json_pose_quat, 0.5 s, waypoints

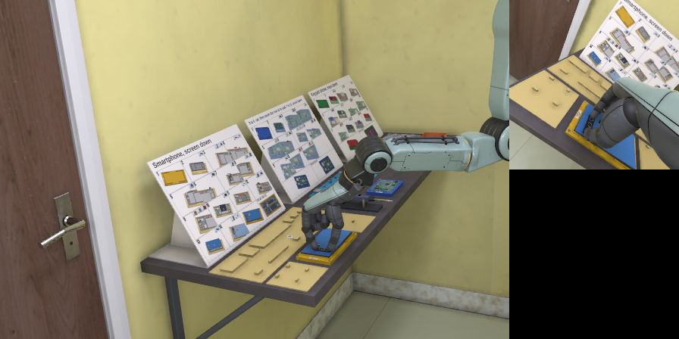R 464 289 38, 1 4 -100, 100 7 2, 12, tips 18 34 149, 21 77 151, 8 54 76, -13 52 68. Base. Camera -142 1501 649, 52 -80 -29, -85 -52 -9
{"arm": {"position": [0.464, 0.289, 0.038], "rotation": [0.010, -0.680, -0.733, -0.021], "gripper": 0.012, "thumb": [0.018, 0.034, 0.149], "index": [0.021, 0.077, 0.151], "middle": [0.008, 0.054, 0.076], "ring": [-0.013, 0.052, 0.068]}, "base": [0.000, 0.000, 0.000]}

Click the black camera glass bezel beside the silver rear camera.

{"arm": {"position": [0.463, 0.289, 0.036], "rotation": [0.011, -0.680, -0.733, -0.016], "gripper": 0.000, "thumb": [0.020, 0.049, 0.145], "index": [0.023, 0.063, 0.146], "middle": [0.008, 0.053, 0.077]}}
